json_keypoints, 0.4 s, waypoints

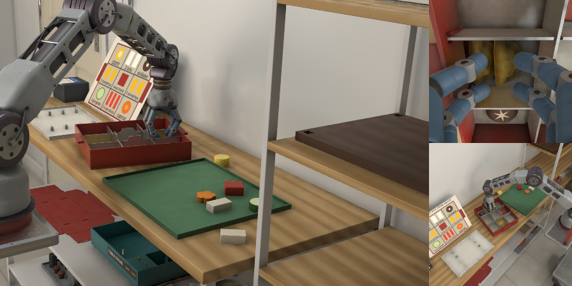R 925 317 51, 1 0 -100, -98 21 -1, 26, tips 18 -20 147, 18 22 146, -18 21 146, -18 -20 146. Base. Camera -50 -1326 657, 55 77 -31, 82 -57 4
{"arm": {"points": [923.8, 317.7, 171.3, 947.5, 312.5, 51.5, 902.3, 322.4, 51.1], "thumb": [18.5, -20.4, 146.6], "index": [18.4, 21.8, 146.2], "middle": [-18.4, 21.5, 146.3], "ring": [-18.4, -20.4, 146.5]}, "base": [0.0, 0.0, 0.000]}

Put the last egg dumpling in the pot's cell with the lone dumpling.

{"arm": {"points": [923.8, 317.7, 181.3, 949.0, 312.1, 61.6, 900.8, 322.7, 61.1], "thumb": [18.5, -23.1, 146.5], "index": [18.4, 22.8, 146.2], "middle": [-18.4, 23.6, 146.2], "ring": [-18.4, -22.5, 146.4]}, "base": [0.0, 0.6, 0.000]}
